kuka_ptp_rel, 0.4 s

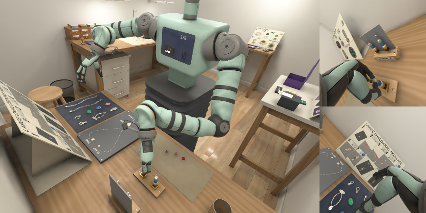R joints 43 66 -37 136 79 -107 102, 413 -217 219, 0 0 -100, 100 0 0, 81, tips 13 -10 103, 18 89 104, 3 90 105. L joints 29 25 -32 101 49 -139 142, 471 226 55, 1 1 -100, -56 -83 -1, 3, tips 15 -27 91, 16 -48 92, 6 -37 62. Torso joints 303. Base. Camera 727 472 582, -63 -52 -57, -69 72 10

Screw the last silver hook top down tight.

R: PTP_REL {A1 0.13, A2 0.14, A3 0.10, A4 0.12, A5 0.25, A6 -0.08, A7 0.11}
L: PTP_REL {A1 2.65, A2 19.44, A3 -11.75, A4 8.67, A5 -2.46, A6 34.92, A7 -31.32}
L: GRIP(0.0)
L: SET_thumb({thumb_x 1.7, thumb_y -14.4, thumb_z -6.0})
L: SET_index({index_x 3.2, index_y 11.6, index_z -7.1})
L: SET_middle({middle_x 0.1, middle_y -0.1, middle_z -4.7})
SET_torso({t1 -1.0})
